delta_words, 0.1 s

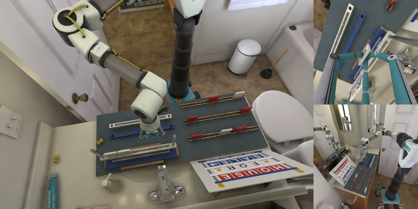R -54 750 247, 0 100 1, 16 1 -99, 3, tips 0 -12 199, 4 3 198, -6 3 197. Base. Camera 945, -4 88 47, 100 5 0

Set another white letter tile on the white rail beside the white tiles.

R left 47 down 4 near 44 tipaway 0 open 6t500521492i492484494m508486494 B500500500
